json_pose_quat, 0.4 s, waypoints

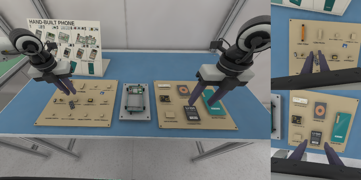R 400 -248 99, 0 1 -100, 1 -100 -1, 66. L 473 328 51, 10 0 -100, 22 -98 2, 19. Base. Head 2 50. Camera 147 3 458, 65 2 -76, 3 -100 0
{"right": {"position": [0.400, -0.248, 0.099], "rotation": [0.004, -1.000, -0.007, 0.001], "gripper": 0.066}, "left": {"position": [0.473, 0.328, 0.051], "rotation": [0.007, 0.993, 0.111, 0.049], "gripper": 0.019}, "base": [0.000, 0.000, 0.000], "head": [0.035, 0.865]}

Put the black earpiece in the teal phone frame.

{"right": {"rotation": [0.003, -1.000, -0.007, 0.001]}, "left": {"position": [0.455, 0.418, 0.042], "rotation": [0.000, 0.990, 0.138, 0.002]}}
